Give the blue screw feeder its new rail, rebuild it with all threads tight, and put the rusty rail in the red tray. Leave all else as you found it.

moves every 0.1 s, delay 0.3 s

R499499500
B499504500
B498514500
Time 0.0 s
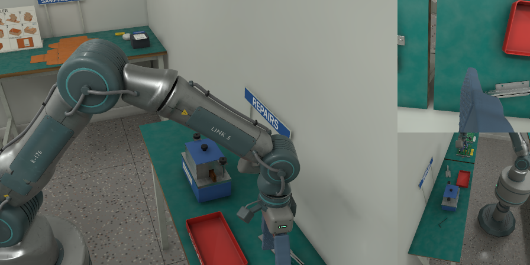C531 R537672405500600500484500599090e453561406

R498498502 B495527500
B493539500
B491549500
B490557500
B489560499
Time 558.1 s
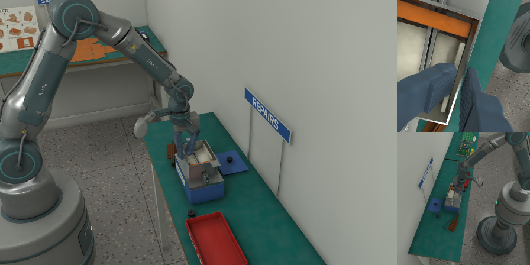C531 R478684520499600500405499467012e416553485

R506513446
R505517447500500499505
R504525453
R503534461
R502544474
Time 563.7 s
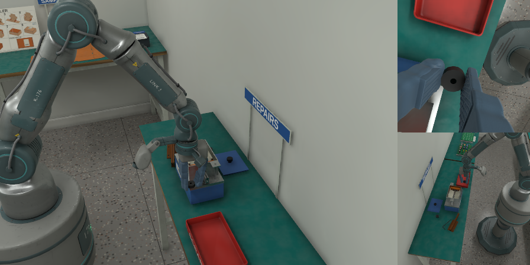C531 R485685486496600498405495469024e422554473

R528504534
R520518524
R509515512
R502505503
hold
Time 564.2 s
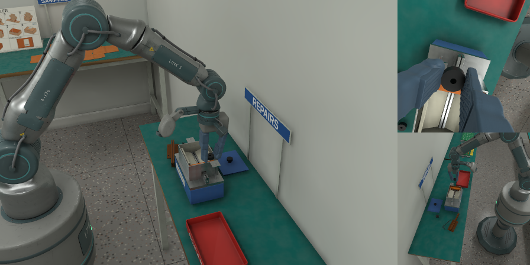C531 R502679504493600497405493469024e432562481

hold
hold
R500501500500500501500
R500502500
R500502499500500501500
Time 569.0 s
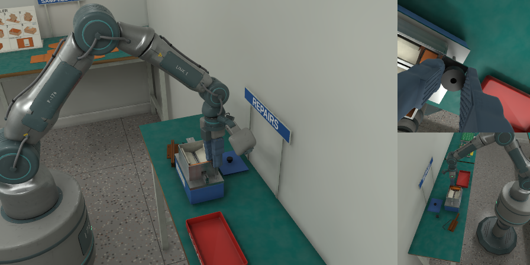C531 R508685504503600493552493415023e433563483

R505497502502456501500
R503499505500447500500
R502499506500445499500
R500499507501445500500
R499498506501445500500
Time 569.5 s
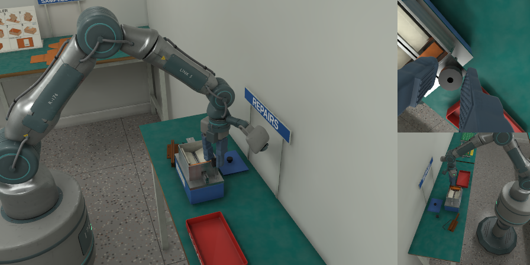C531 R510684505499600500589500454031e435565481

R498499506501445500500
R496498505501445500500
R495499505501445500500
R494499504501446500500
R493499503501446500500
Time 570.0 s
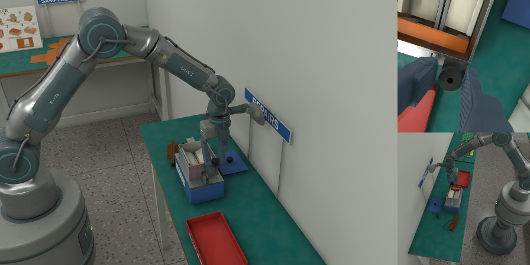C531 R510684509500600500584501554031e435565483

R493498501501445500500
R493498500500445500500
R492499499500445501500
R492499497500445501500
R493498495501446501500
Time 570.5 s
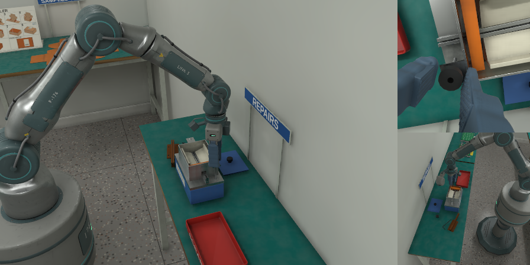C531 R507684511500600500495500600031e433564484

R494498494501446500500
R495499494500445500500
R497499493500445500500
R498499493500445500500
R499499492500445500500
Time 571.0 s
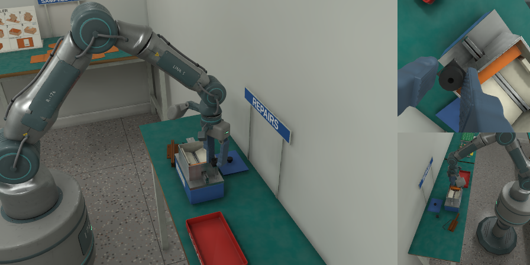C531 R503684509500600500411500546031e431562483

R500498493500446500500
R501498493500446500500
R503499493500445500500
R504499494500445500500
R505499496500445500500
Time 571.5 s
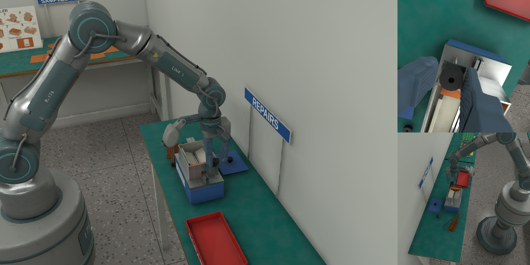C531 R503684505500600501415500447031e431562481

R506499498500445499500
R506499499500449499500
R503499499500469499500
R500499499500489500500
hold
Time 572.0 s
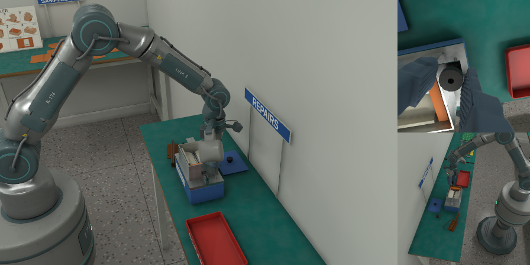C531 R507684503499600500502500400031e434563480

hold
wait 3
R498498499
hold
hold
hold
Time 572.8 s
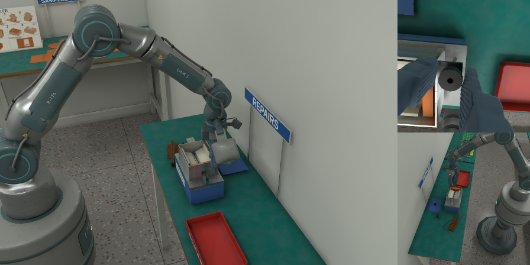C531 R507684503499600500512500401031e434563480

R499499501500501499497
R499500502500501499491
hold
hold
hold
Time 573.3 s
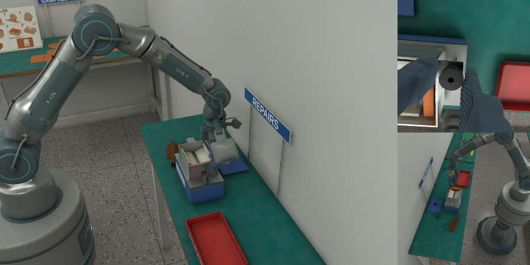C531 R507684504500600500511500401026e433563480

R499499500500503500500
R497499500500523500494
R495499500501544500500
R494499501500553500500
R494499502500555500500
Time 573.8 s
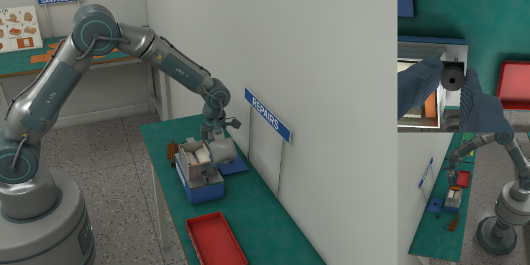C531 R506684504500600499496499400025e433563481

R495499503501555500500
R496499504501555500500
R497499505501555500500
R498499505501555500500
R499499505501555500500
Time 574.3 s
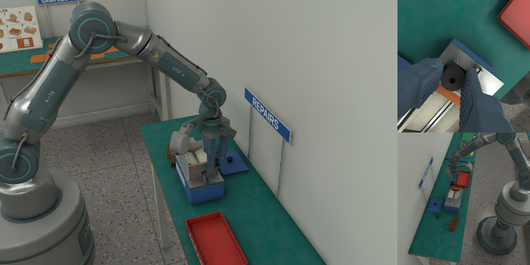C531 R504684505500600499412500452025e432562481

R500499505501555500500
R501499505501554499500
R502499504500554499500
R503499503500555499500
R504499502500555499500
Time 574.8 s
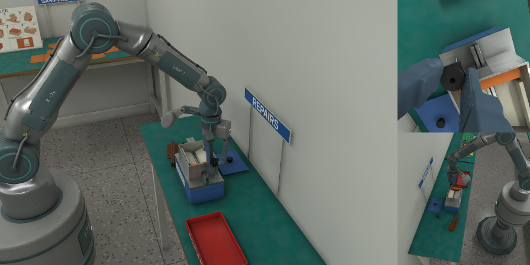C531 R504684509500600499420500560025e432562483

R505499501500555499500
R505499500500555499500
R505499499500555499500
R505499498500555499500
R504499497500554499500
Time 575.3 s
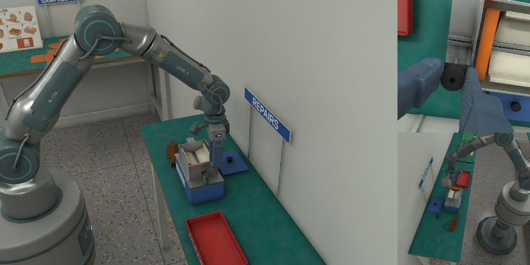C531 R507685510499600500502500600025e434564484

R504500496499554499500
R503500495499555499500
R502499494499555499500
R501500494499555500500
R499500494499555500500
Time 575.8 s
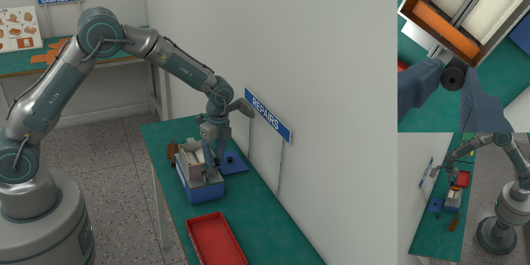C531 R509685508500600500588500548025e435565483

R498500494499555500500
R497500494499555500500
R496500495499554500500
R496500496499550500500
R497500497499532500500
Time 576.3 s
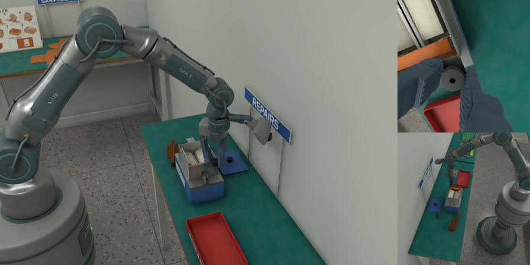C531 R509685505500600501585500448025e435565481

hold
hold
R500500500500500500500
hold
R500500500500500500510
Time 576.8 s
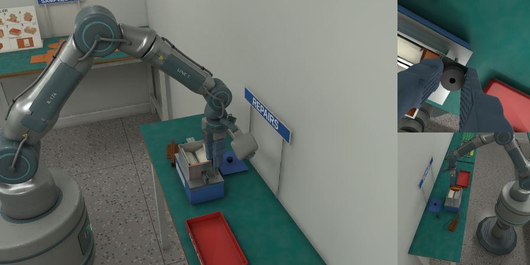C531 R508685504500600500551500414025e434564481

R500500499500499500506
R501500499500495500500
R502499500500476500500
R503497503500456500500
R502498505500447500500
R502499506501445500500
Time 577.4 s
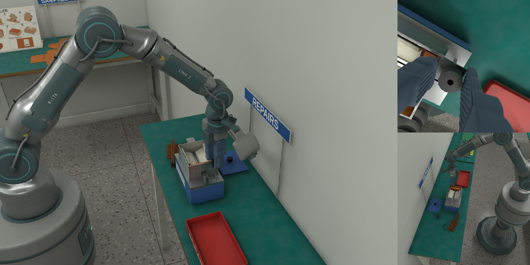C531 R509685504500600500563500423031e435564481

R501499506501445500500
R499499506501445499500
R497498506501445499500
R496498506500445500500
R495499505500446500500
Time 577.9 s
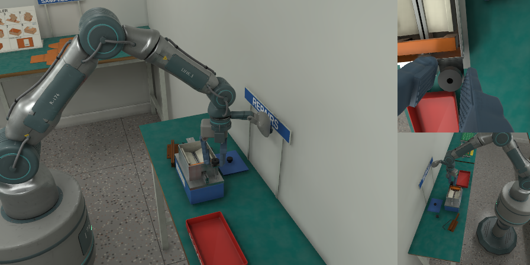C531 R510685507500600500599500515031e436566483

R495499504501446500500
R493498502501445501500
R492499501500445501500
R492499500500445500500
R493499499500445500500
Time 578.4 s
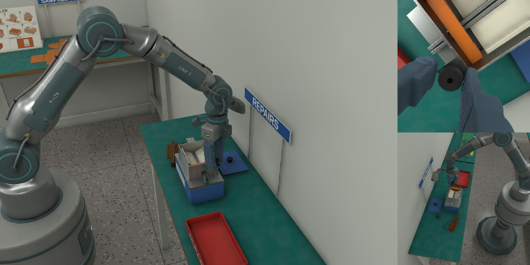C531 R508685510500600500537500593031e434565484

R493498497500446500500
R493498496500446501500
R494499494500445501500
R495499494500445501500
R496499493500445500500
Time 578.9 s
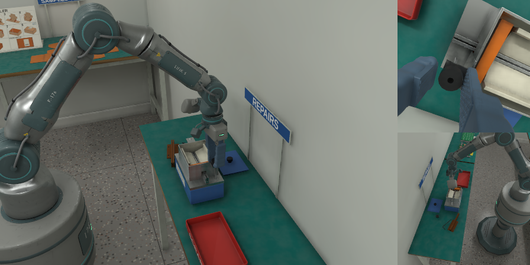C531 R504685510501600500438501579031e432563483

R497499493500445500500
R499499492500446500500
R501498493500446500500
R502498493500445500500
R503498494499445500500
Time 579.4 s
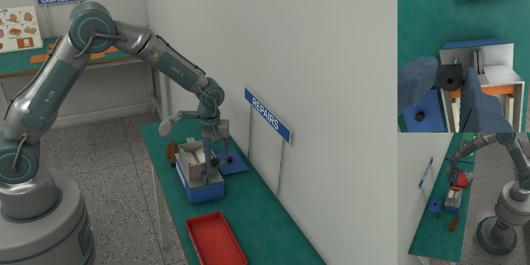C531 R503685506500600500403500476031e431562482

R504499494499445500500
R505499496500445500500
R505499497500445500500
R505499499500449499500
R503499499500469499500
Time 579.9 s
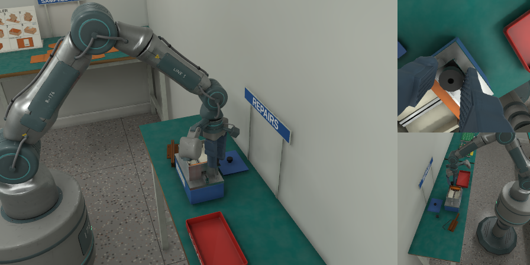C531 R505685503500600500463500407031e433562480

R501499499500490500500
R499499499500499500500
R499499500
R499498500500501499497
R499498501
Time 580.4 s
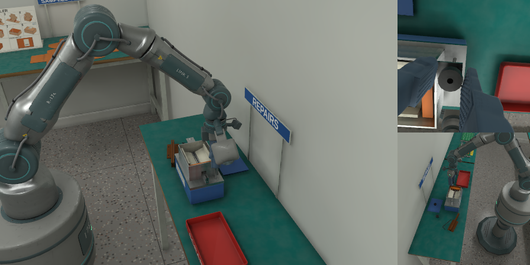C531 R507685503500600500512500401031e434563480

R498498501500500500490
hold
R498499499500504500500
R496499499501523500500
R494499500501544500496
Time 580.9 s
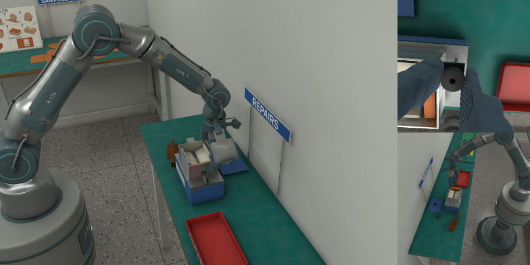C531 R507685504500600500511500401024e433563481

R493499501500553500500
R493499502500555500500
R494499503500555500500
R495499504500555501500
R496499504501554501500
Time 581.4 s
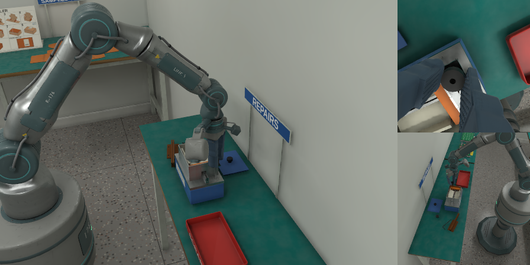C531 R505685504501600500439500421024e432562481

R497499505501554500500
R498499505501555500500
R499499505501555500500
R501499505501555500500
R502499505501555500500
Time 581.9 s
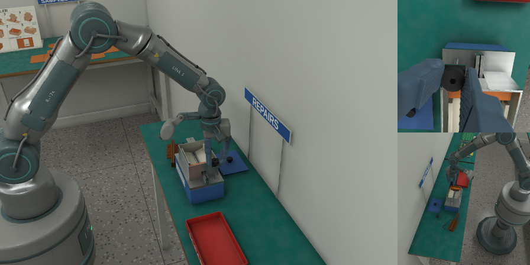C531 R504685507500600499401501513024e431562482

R503499504501555500500
R503499503500555499500
R504499502500555499500
R505499501501554499500
R505499500501554499500
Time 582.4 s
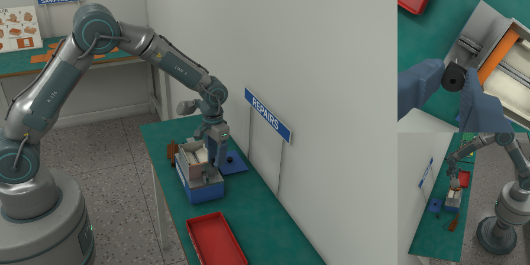C531 R505685510500600499462501592024e433563484

R505499498500555499500
R504499497500555499500
R504499496500555499500
R503499495500555499500
R502499495500555499500
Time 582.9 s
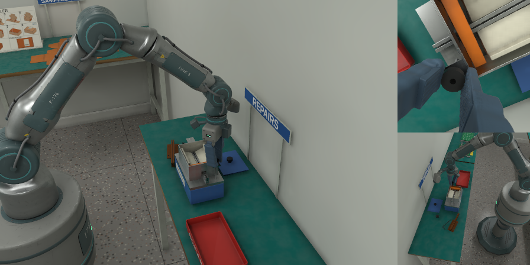C531 R508685509500600500560500580024e435565483

R501499494500555499500
R500499494500555499500
R498499494499555500500
R497499494499554500500
R496499494499554500500
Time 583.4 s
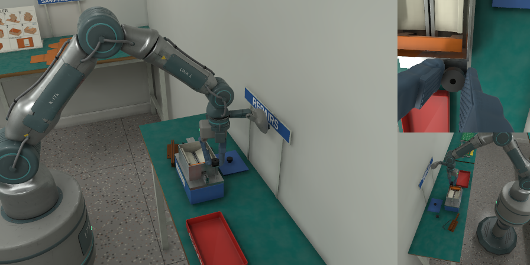C531 R509685506500600501599500487024e435565482

R495499495499551500500
R497499497500532500500
R498499498
hold
hold
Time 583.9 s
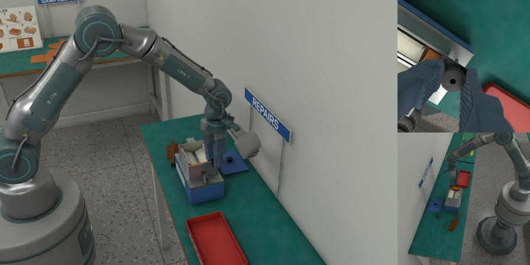C531 R508685504501600500552500414024e434564481

R500499498500500500510
R500499498500496500507
R502499499500477500500
R504498503500456500500
R503498505500447500500
R501499506500445500500
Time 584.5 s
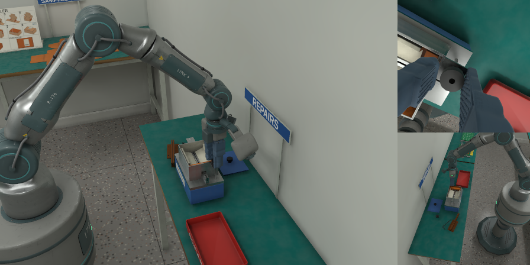C531 R508685504501600500557500418032e435564481

R500499506500445500500
R500499507500445500500
R498499506501445500500
R496499505501445500500
R495498505501446499500
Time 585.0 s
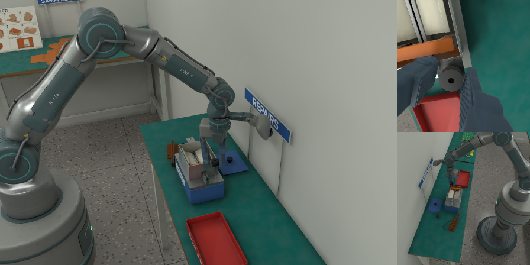C531 R510685507500600500600500504031e436566483

R494498504500446500500
R493499503500445500500
R493499502500445500500
R492499500500445500500
R492499498500445501500
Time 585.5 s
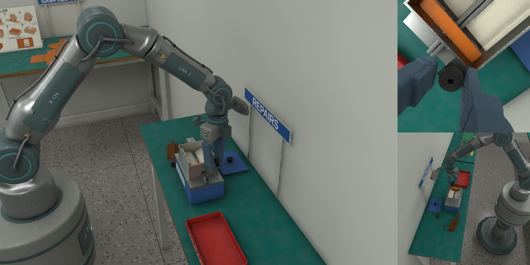C531 R508685510501600499547500588031e434565484

R493498497500446501500
R494498496500446501500
R494499494500445500500
R495499493500445500500
R496499493500445500500
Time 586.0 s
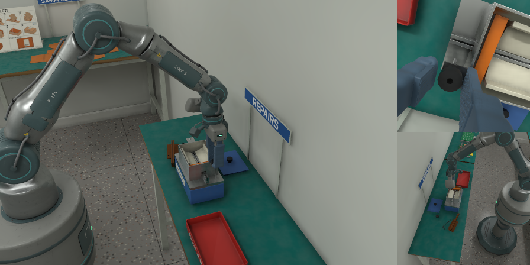C531 R504685510501600500438500579031e432563483

R497499493500445501500
R499498493499446500500
R501498493499446500500
R502499493500445500500
R503499493500445500500
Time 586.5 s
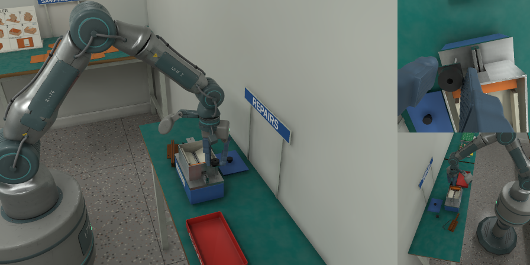C531 R503685507500600501400500496031e431562482

R504499494500445500500
R505499496500445500500
R505499498500445499500
R505498499500449499500
R503498499500469499500
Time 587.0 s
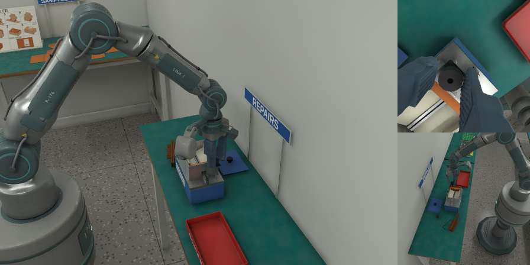C531 R505685504500600501453500411031e433563480

R501499499500490499500
hold
hold
R498499500499500500497
R498499501499500500491
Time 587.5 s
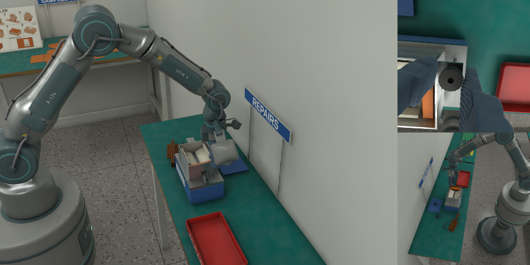C531 R507685503501600500511500401031e433563480

R499498501500500500500
R499498500
R499498500501500500494
R499498500500504500500
R497498500500523500500
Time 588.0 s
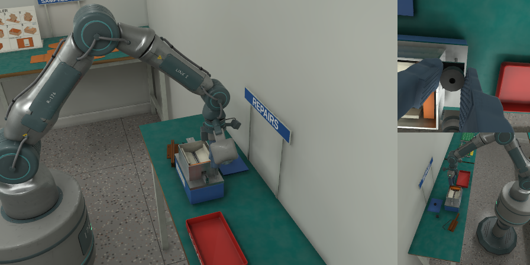C531 R507685504500600499511499401025e433563481

R494498500500544500500
R494498501500553500500
R494498502500555500500
R494498503501555500500
R495498504501555500500
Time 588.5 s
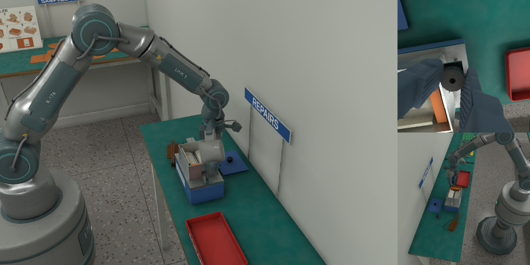C531 R505685504501600499467500406025e432562481

R496498504501555500500
R497498505501555500500
R499498505501555500500
R500498505501554500500
R501498504501554499500
